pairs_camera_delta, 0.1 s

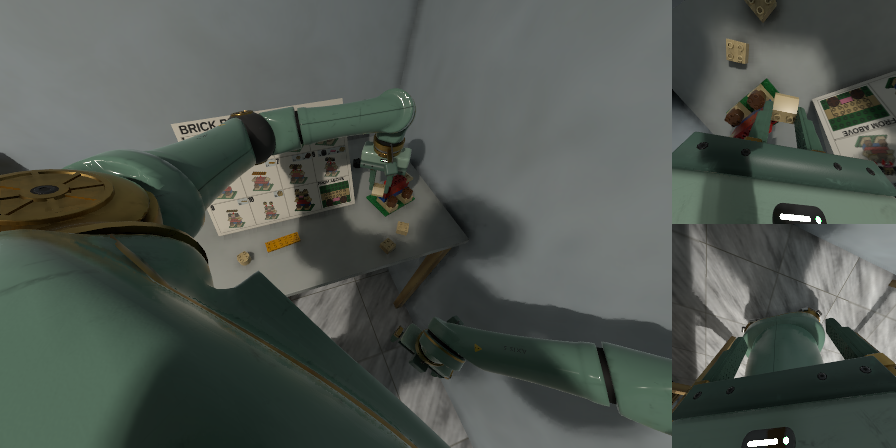R 206 343 590, 0 58 81, 77 52 -37, 110. L 120 -104 622, 0 58 81, -96 -24 18, 30. Base. Head 40 54. Camera 1315, 0 -58 -81

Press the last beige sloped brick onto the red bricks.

R: position x=+0 y=+0 z=+0 | L: position x=+4 y=-7 z=+1 rotation rx=+0.3 ry=+5.5 rz=+7.8 grip=-10 | base forward=+0 left=+0 turn_left=+0.0 | head pan=-0.1 tilt=+0.0
